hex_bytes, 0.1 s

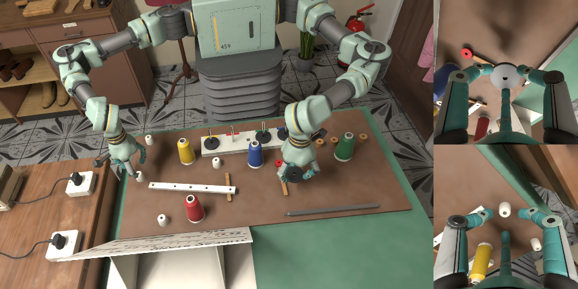R -378 797 598, 0 100 0, -30 0 95, 50, tips 0 -33 147, 29 16 147, -28 16 147. L 146 783 523, 0 100 0, 89 0 -45, 50, tips 0 31 146, 29 -16 146, -30 -17 146. Base. Camera 878, -9 76 64, 99 12 0

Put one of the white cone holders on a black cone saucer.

800800800800800800A5780080080080080080080080080082A6FE77A7FB7FA925C10800800800800800800800800800800800800
